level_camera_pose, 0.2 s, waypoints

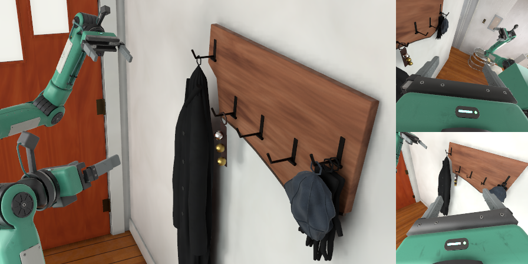R -189 471 803, 49 12 87, 83 -39 -41, 100. L -250 442 1412, 53 29 -80, -79 -18 -59, 110. Camera 2087, 2 44 90, 100 -4 0
R453618451549512587583461459100 L437610603553529420421482441110

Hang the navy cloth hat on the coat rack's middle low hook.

R465620454553512584581466453094 L438610603
